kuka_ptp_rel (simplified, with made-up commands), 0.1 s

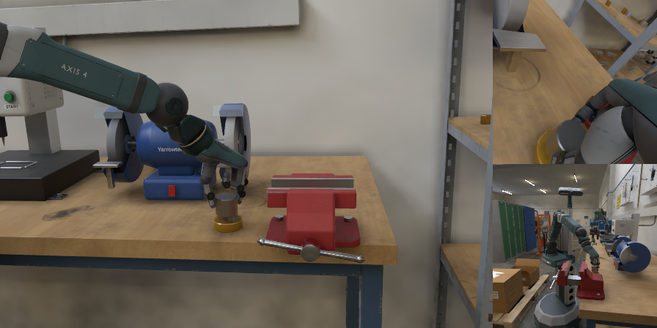R joints -85 29 85 28 14, 90 658 939, -15 4 -99, 28 96 0, 22, tips 15 21 124, 16 73 125, 6 45 63. Torso joints 491. Camera 887 134 1245, -79 57 -24, 59 80 -4

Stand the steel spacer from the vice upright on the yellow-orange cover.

PTP_REL {A1 -0.02, A2 0.17, A3 0.32, A4 -0.49, A5 0.01}
GRIP(7.5)
